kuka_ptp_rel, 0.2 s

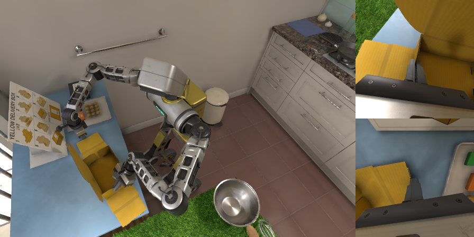R joints 89 54 -102 93 90 -77 38, 472 -288 24, 0 1 -100, 1 -100 -1, 0. L joints 88 35 -109 124 34 -79 102, 460 104 51, 67 1 -74, 2 -100 0, 2. Torso joints 350. Base. Camera 438 531 1057, -38 -46 -80, -80 61 3

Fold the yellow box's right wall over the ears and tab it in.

R: PTP_REL {A1 -0.50, A2 2.88, A3 3.34, A4 -0.78, A5 6.40, A6 0.91, A7 -4.88}
L: GRIP(0.0)
